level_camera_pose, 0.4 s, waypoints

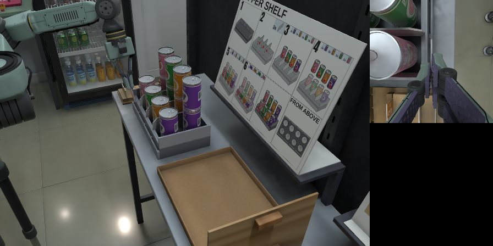R -195 541 971, 19 95 -25, -93 9 -37, 1. Base. Camera 655, -1 59 81, 100 1 0
R451635493519595475407509463001 B500500500

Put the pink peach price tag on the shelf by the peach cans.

R453642491519595475407509463000
